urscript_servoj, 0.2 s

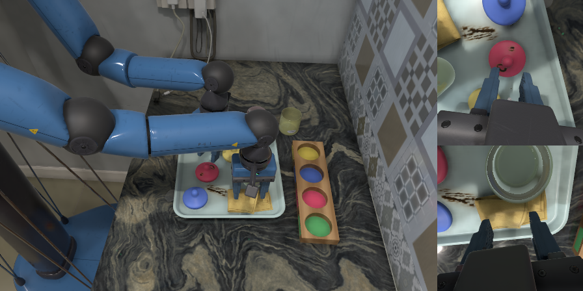R joints -17 41 42 0 -84 -80, 623 -49 51, -3 -1 -100, 99 12 -3, 54. L joints -15 19 80 12 -101 -101, 512 57 63, -10 -18 -98, -88 47 1, 32. Torso joints 799. Base. Camera 588 -517 752, -6 66 -75, 100 8 -1
servoj([-0.2961, 0.7085, 0.7342, 0.0020, -1.4718, -1.3928]) # right
rq_move(109) # right
servoj([-0.2556, 0.3243, 1.3968, 0.2061, -1.7698, -1.7631]) # left
rq_move(169) # left
set_torso([0.799])
set_base([0.000, 0.000, 0.0000])

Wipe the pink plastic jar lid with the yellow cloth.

servoj([-0.3001, 0.7359, 0.6222, 0.0011, -1.3842, -1.3887]) # right
servoj([-0.2749, 0.3325, 1.3227, 0.2057, -1.6970, -1.7664]) # left
set_base([0.000, 0.000, -0.0001])
